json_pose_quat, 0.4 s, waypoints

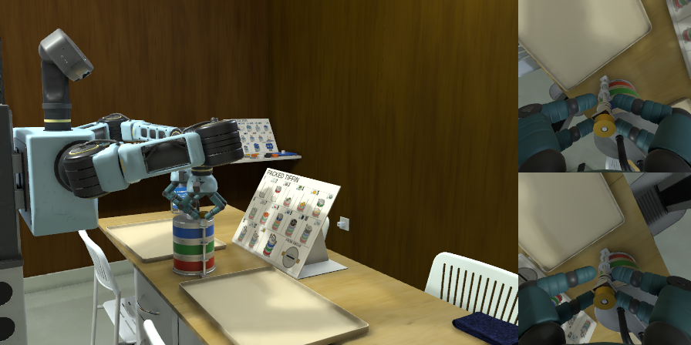R 412 -67 177, 1 0 -100, -81 59 -1, 16, tips 19 -16 109, 19 16 109, -19 19 111, -19 -19 111. L 439 117 177, 0 0 -100, 80 -59 0, 16, tips 19 16 109, 19 -16 109, -19 -19 111, -19 19 111. Base. Camera -167 -1255 524, 54 83 -16, 84 -54 1
{"right": {"position": [0.412, -0.067, 0.177], "rotation": [0.004, -0.455, 0.891, -0.002], "gripper": 0.016, "thumb": [0.019, -0.016, 0.109], "index": [0.019, 0.016, 0.109], "middle": [-0.019, 0.019, 0.111], "ring": [-0.019, -0.019, 0.111]}, "left": {"position": [0.439, 0.117, 0.177], "rotation": [0.000, -0.893, -0.450, 0.002], "gripper": 0.016, "thumb": [0.019, 0.016, 0.109], "index": [0.019, -0.016, 0.109], "middle": [-0.019, -0.019, 0.111], "ring": [-0.019, 0.019, 0.111]}, "base": [0.000, 0.000, 0.000]}

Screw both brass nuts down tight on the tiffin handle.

{"right": {"position": [0.408, -0.065, 0.176], "rotation": [0.003, -0.345, 0.939, -0.002], "gripper": 0.017, "thumb": [0.019, -0.017, 0.109], "index": [0.019, 0.017, 0.109], "middle": [-0.019, 0.012, 0.108], "ring": [-0.019, -0.012, 0.108]}, "left": {"position": [0.443, 0.114, 0.175], "rotation": [0.001, -0.940, -0.342, 0.002], "gripper": 0.017, "index": [0.019, -0.017, 0.109], "middle": [-0.019, -0.012, 0.108], "ring": [-0.019, 0.013, 0.108]}}
